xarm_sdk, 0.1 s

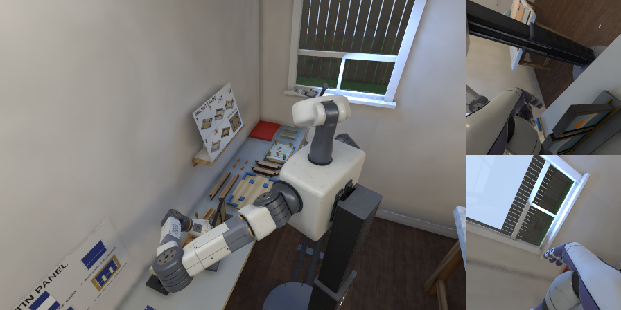R 445 -499 637, 98 -20 5, -18 -93 -31, 96, tips 15 -12 123, 21 106 124, 4 106 125, -13 107 122, -28 104 102. L 395 290 215, 31 -40 -86, 85 52 6, 60, tips 15 5 125, 15 -97 125, 6 -44 75, -10 -40 66, -22 -40 59. Base. Camera -277 668 1245, 60 -52 -61, -69 -72 -6
right.set_servo_cartesian([444.9, -498.5, 636.9, -81.3, -71.9, -109.9])
right.set_gripper_position(850)
right.move_thumb(14.9, -12.0, 123.1)
right.move_index(21.1, 105.6, 124.2)
right.move_middle(3.9, 106.3, 125.3)
right.move_ring(-12.6, 106.7, 121.6)
right.move_little(-28.1, 104.4, 102.2)
left.set_servo_cartesian([395.3, 290.5, 214.8, 175.8, 30.3, 119.3])
left.set_gripper_position(531)
left.move_thumb(14.9, 4.6, 124.6)
left.move_index(14.7, -97.4, 125.2)
left.move_middle(6.2, -43.5, 74.8)
left.move_ring(-9.8, -40.4, 65.8)
left.move_little(-21.6, -39.6, 59.2)
base.move(0.0, 0.0, 0.0)

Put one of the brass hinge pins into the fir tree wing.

right.set_servo_cartesian([444.7, -498.4, 637.0, -81.3, -71.9, -109.9])
left.set_servo_cartesian([394.0, 299.2, 215.8, 175.8, 30.3, 130.3])
left.set_gripper_position(397)
left.move_thumb(14.9, -6.4, 124.7)
left.move_index(14.8, -84.4, 125.2)
left.move_middle(6.2, -43.5, 74.6)
left.move_ring(-9.8, -40.5, 65.7)
left.move_little(-21.4, -39.6, 59.2)
base.move(0.0, 0.1, 0.0)
